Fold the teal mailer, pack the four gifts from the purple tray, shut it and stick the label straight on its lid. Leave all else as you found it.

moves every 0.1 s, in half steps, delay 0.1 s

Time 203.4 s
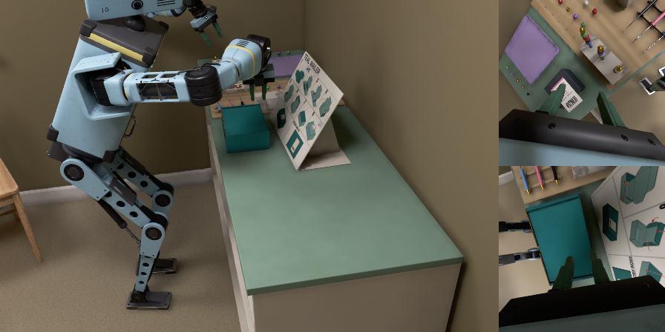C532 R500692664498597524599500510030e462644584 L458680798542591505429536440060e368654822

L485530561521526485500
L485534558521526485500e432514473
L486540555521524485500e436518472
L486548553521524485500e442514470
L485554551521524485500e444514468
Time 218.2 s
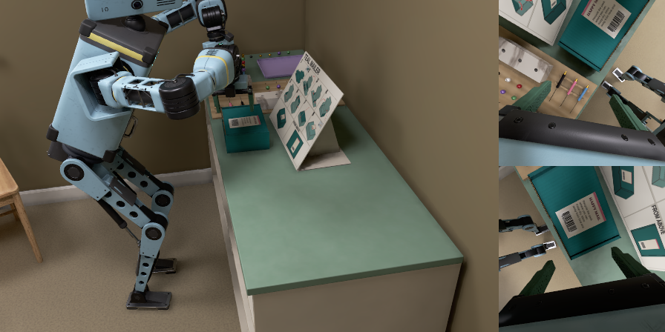C532 R480692641507598519599495489110e447643560 L470685710515598487410508456110e448637793

R493466415495522497500
R496478447496514498500
R499492480
R502500496499500498500
hold
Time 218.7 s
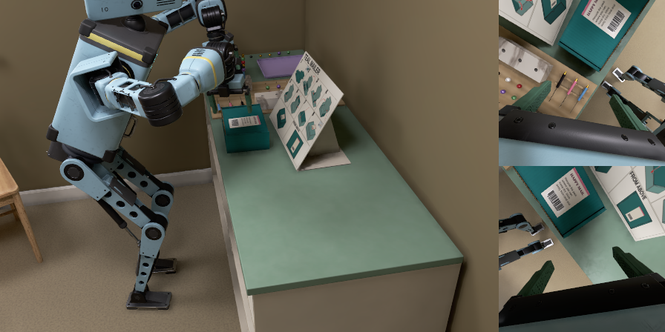C532 R479686626512598515597492477110e436641550 L470685710515598487410508456110e448637793

R500500500500500500500
hold
hold
hold
hold
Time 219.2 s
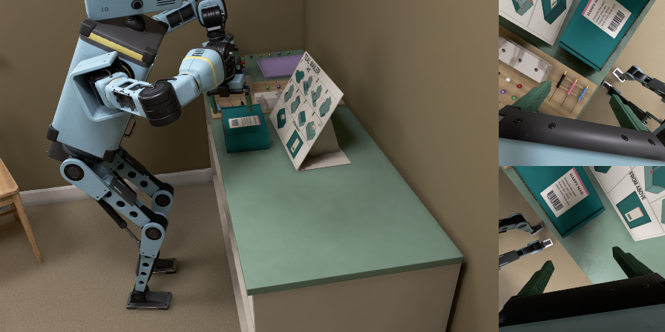C532 R479686626512598515597492477110e436641550 L470685710515598488410508456110e448637793

hold
hold
hold
hold
hold
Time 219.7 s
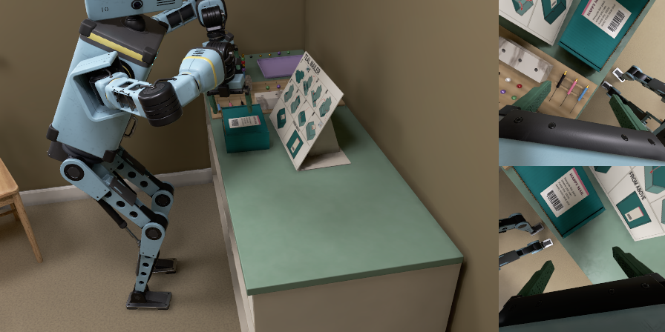C532 R479686626512598515597492477110e436641550 L470685710515598488410508456110e448637793

done
